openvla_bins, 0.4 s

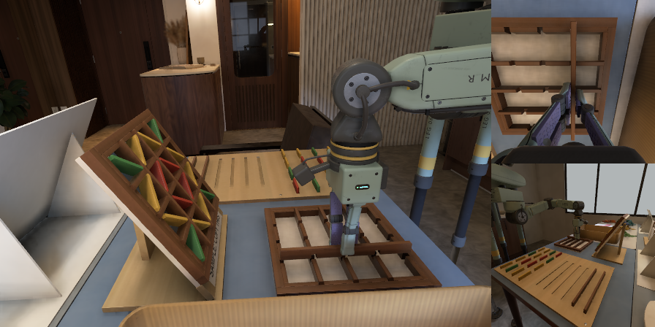R 162 126 472, 6 92 38, 2 38 -93, 7. Base. Camera 354, -5 -92 -38

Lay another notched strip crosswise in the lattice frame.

129 135 131 128 128 128 1 128 128 128
